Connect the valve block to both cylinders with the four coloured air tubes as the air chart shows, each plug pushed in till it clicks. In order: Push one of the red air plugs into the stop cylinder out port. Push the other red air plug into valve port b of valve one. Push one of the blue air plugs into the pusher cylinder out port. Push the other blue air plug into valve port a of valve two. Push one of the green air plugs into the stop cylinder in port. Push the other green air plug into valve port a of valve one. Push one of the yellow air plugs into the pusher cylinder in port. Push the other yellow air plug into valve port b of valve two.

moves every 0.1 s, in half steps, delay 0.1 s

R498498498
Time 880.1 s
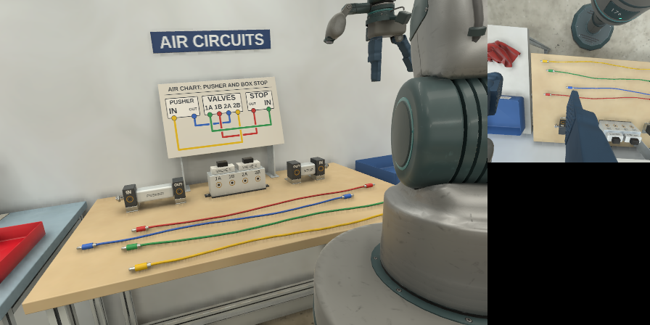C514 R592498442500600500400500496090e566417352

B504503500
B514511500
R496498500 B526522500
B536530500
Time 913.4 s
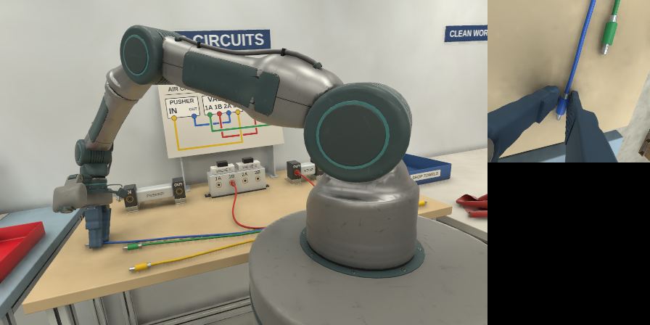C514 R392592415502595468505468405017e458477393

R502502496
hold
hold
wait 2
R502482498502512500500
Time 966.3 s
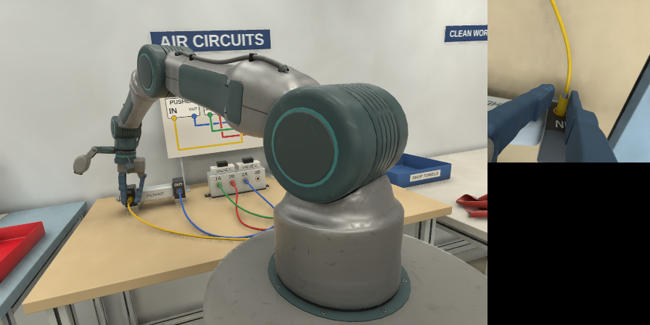C514 R393581467485599497404485475024e461483400

R569434482499512502500
R600444475499520502500
R619462469498526501500
R627480466498530502500
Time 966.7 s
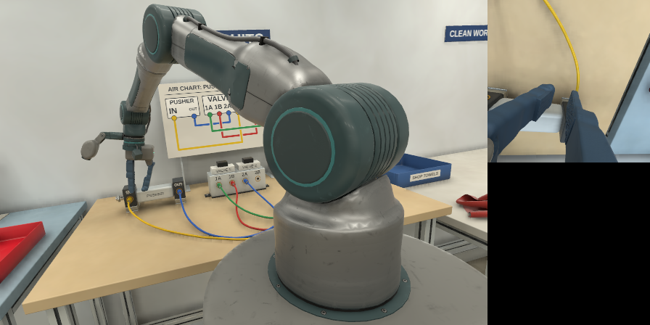C514 R405570464483599498403483482024e469464396

R629490465498532502500
R628496464500532502500
R629498464500530502500
R629500465500530502500
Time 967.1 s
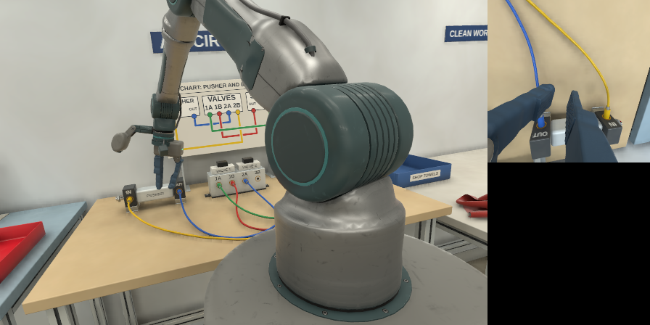C514 R431567457481598501402481504024e483446391

R630500466498530502500
R629500465498530502500
R628498466500532502500
R627498465500532502500
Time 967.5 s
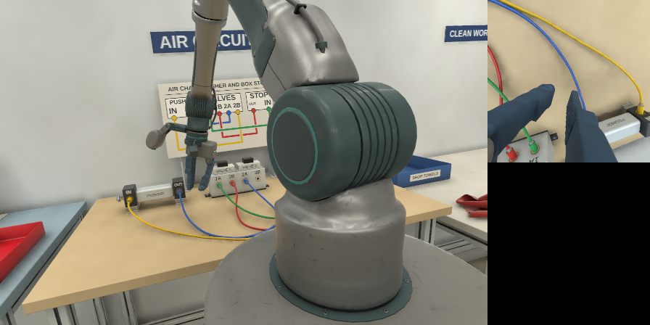C514 R457568450478597505406478525024e497435386

R629498465500530500500
R630500465500530500500
R629500467501530502500
R628500466503532501500
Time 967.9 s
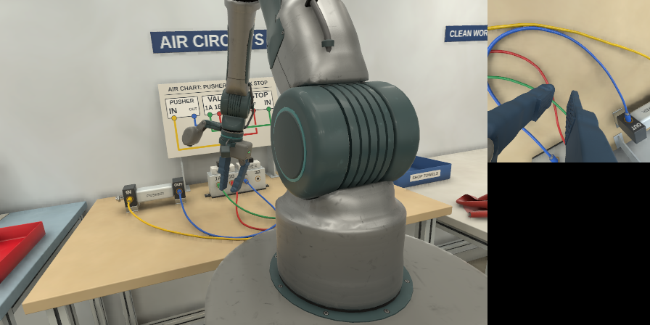C514 R483568443478597511414476545024e511428380

R630500466503532501500
R629500465500530500500
R629502466500530500500
R629502469503532500500
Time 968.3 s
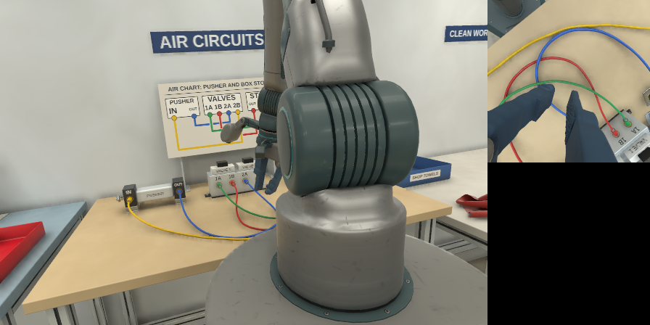C514 R509568436479596517427473562024e523424375

R629502468503532500500
R630500466503530500500
R630500466503530500500
R630504466503532500500
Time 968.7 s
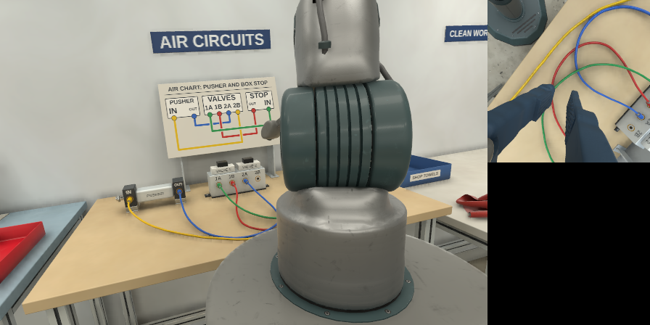C514 R535568429482596523442470576024e536422370

R628506469501532498500
R621512473501530498500
R613518478503530499500
R582528487503526499500
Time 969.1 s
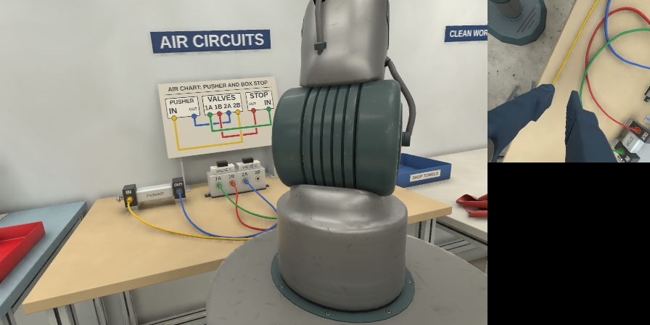C514 R561569423486595528461468586024e548423367

R546536498501520498500
R517526506501512498500
hold
R500498500
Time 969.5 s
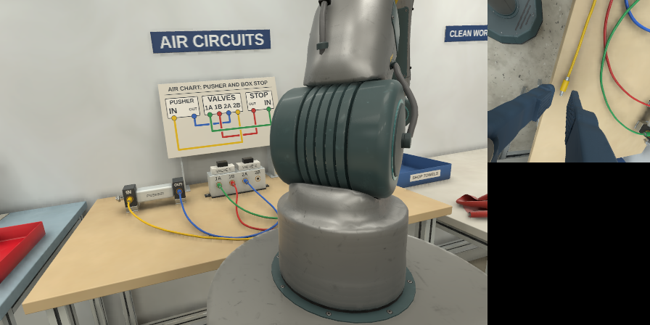C514 R573576421490595531474467591024e556428370

hold
R498500499
R496508501500502500500
R489520503500504500500
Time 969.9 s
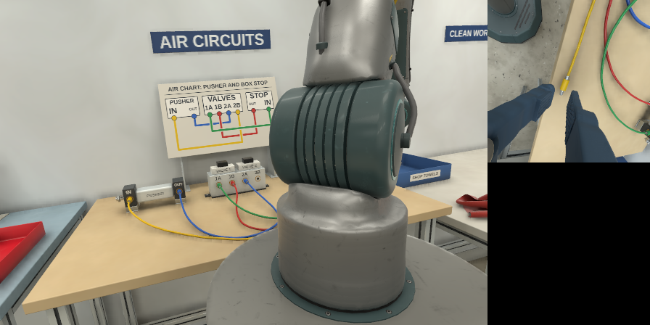C514 R573576422491594531474467591024e556428370

R486532506501506498500
R483540507501508498500
R488544507500508500500
R490542508500506500500
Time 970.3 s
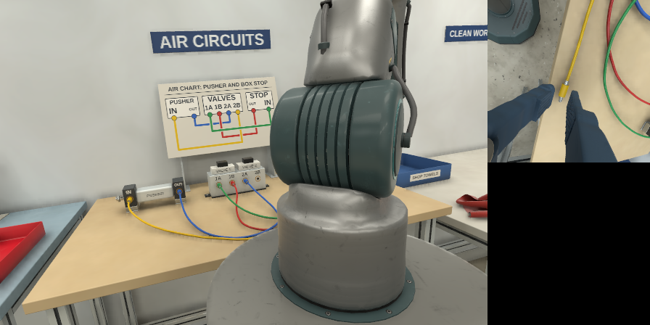C514 R571582423492595532478467592024e558431376

R494534509
R494526507500502498494
R497516503
R498510501500500500500
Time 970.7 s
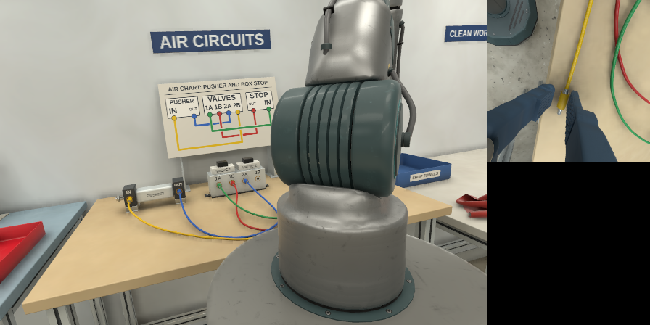C514 R570590425493595532481468593024e560437383

R498504500
R499504498
R497502497
R496502499
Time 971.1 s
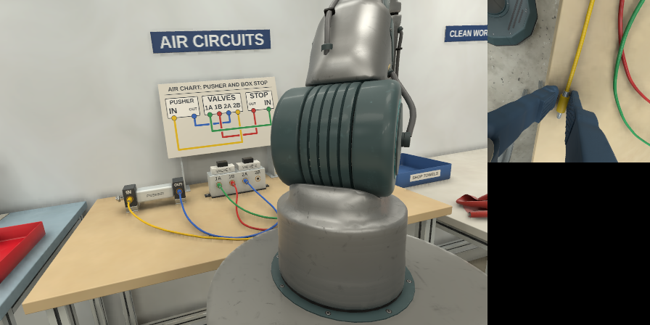C514 R570592425493595532481468593018e561439385

hold
hold
R498502500
R498502500502500500483
hold
